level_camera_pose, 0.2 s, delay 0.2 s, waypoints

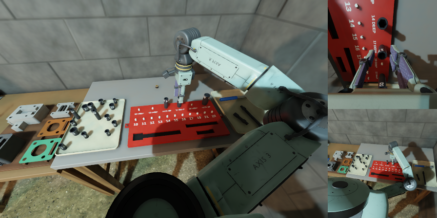R 78 375 439, 0 100 0, -13 0 99, 41. Base. Camera 459, 0 73 69, 100 0 0
R520594360500600500487500599041 B500500500

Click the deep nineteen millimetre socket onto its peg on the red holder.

R499586358500600500486500599041
